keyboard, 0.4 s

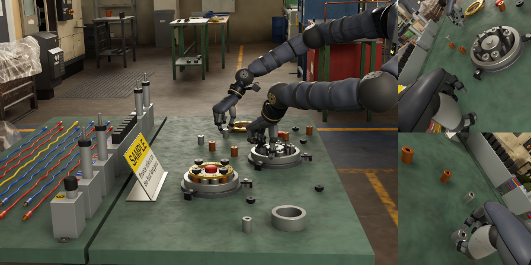R 87 550 2013, 0 100 0, -86 0 -52, 8, tips 15 30 124, 15 62 125, 7 44 71, -10 40 63, -21 39 57. L 187 494 1540, 0 100 0, 41 0 -91, 25, tips 15 -19 124, 16 -75 126, 7 -44 71, -10 -41 63, -22 -40 56. Base. Camera 1435, -1 27 96, 100 3 0

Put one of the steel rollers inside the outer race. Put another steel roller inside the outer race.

R> d10 r46 s16 q7 x8 middle 0 0 -3 ring 0 0 -3 little 0 0 -2 L> a23 s94 q9 index -1 0 0 ring 0 0 1 little 0 0 1
